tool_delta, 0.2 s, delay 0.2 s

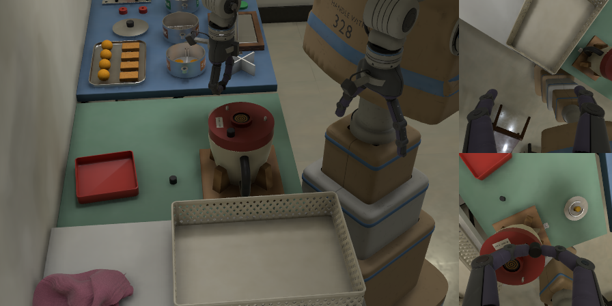R -19 881 1271, 0 100 0, 35 0 94, 13, tips 0 -16 130, 0 14 131. L 257 722 911, 0 100 0, -63 0 78, 126, tips 0 75 146, 0 -74 147. Base. Camera 1103, 0 65 76, 100 0 0

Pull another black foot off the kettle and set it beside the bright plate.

R551548551499500461487t500508495i500485490 L500502500500500500500 B500500500
